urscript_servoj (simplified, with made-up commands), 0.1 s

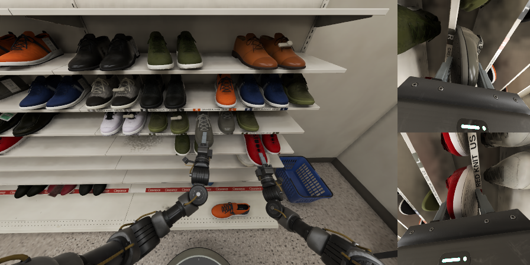R joints 14 31 -48 70 45 11 -44, 626 -364 727, 99 3 14, 14 1 -99, 51. L joints 22 -7 -55 81 48 -6 -87, 640 -33 882, 98 -12 18, -17 3 98, 50. Torso joints 672. Base. Head 0 42. Camera 136 -1 1375, 74 0 -67, 0 -100 0
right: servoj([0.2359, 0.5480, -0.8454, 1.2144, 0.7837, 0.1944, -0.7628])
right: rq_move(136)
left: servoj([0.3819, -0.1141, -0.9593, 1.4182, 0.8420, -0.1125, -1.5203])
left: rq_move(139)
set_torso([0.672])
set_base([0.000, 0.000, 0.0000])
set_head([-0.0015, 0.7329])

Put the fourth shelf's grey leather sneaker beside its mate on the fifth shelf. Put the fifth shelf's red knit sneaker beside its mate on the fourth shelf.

right: servoj([0.3080, 0.4953, -0.8314, 1.0927, 0.7452, 0.2343, -0.7397])
right: rq_move(159)
left: servoj([0.4532, -0.1386, -0.9134, 1.2816, 0.7926, -0.0756, -1.4449])
left: rq_move(162)
set_base([0.000, 0.000, 0.0001])
set_head([-0.0001, 0.7326])
